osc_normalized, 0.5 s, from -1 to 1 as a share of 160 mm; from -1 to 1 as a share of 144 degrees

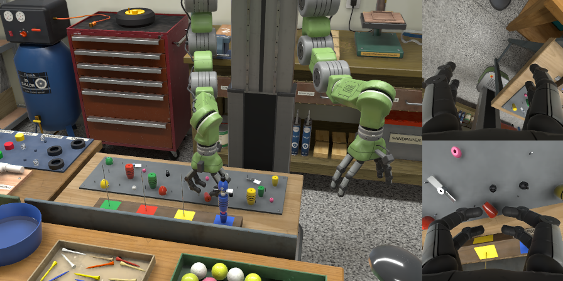R 498 -81 34, 2 0 -100, 20 98 0, 30, tips 18 -23 130, 18 23 130, -18 23 130, -18 -23 130. L 538 366 162, 0 0 -100, 53 -85 -1, 126, tips 18 74 147, 18 -74 147, -18 -74 147, -18 74 147. Base. Camera 1589 222 871, -84 -22 -50, -24 97 -2

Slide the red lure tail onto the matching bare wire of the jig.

[0.098, 0.014, -0.006, 0.000, 0.006, 0.169, 0.53, 0.000, 0.000, 0.000, 0.000, 0.000, 0.000, 0.000, 0.000, 0.000, 0.000, 0.000, 0.000, 0.000, 0.000, 0.000, 0.000, 0.000, 0.000, -1.00, 0.000, 0.000, 0.000, 0.000, 0.000, 0.000, 0.000, 0.000, 0.000, 0.000, 0.000, 0.000, 0.000, 0.000, 0.000]
